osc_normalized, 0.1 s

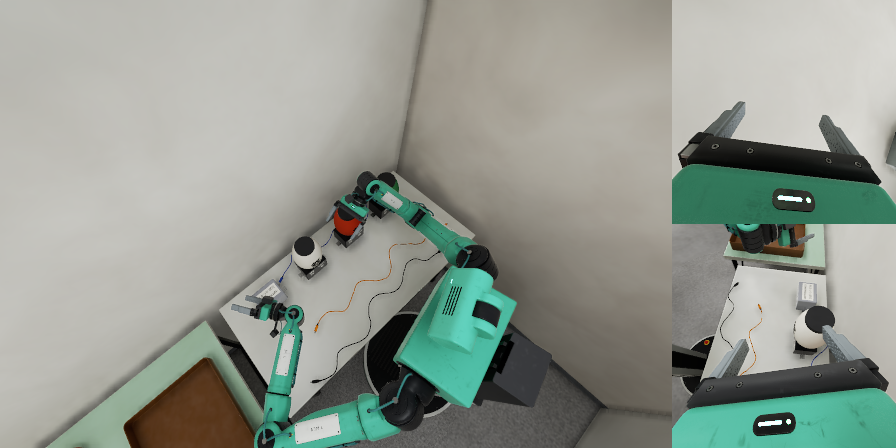R 561 -134 1175, 13 73 -67, 98 -1 18, 110. L 705 314 1118, 92 38 8, -25 41 88, 110. Base. Camera 210 264 2202, 32 -34 -88, -81 -59 -7

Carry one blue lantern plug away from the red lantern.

[0.000, 0.000, 0.000, 0.000, 0.000, 0.000, -1.00, 0.065, 0.013, 0.001, 0.066, 0.096, 0.073, -1.00, 0.000, 0.000, 0.000]
